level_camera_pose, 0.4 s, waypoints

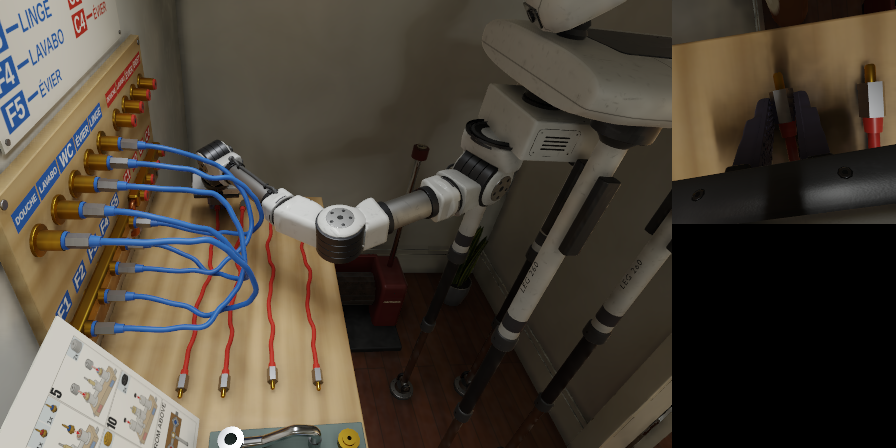R -239 693 966, -11 89 45, 97 1 22, 19. Camera 709, 7 60 80, 99 -12 0
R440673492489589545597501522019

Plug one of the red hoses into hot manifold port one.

R441669491488589545597501524000
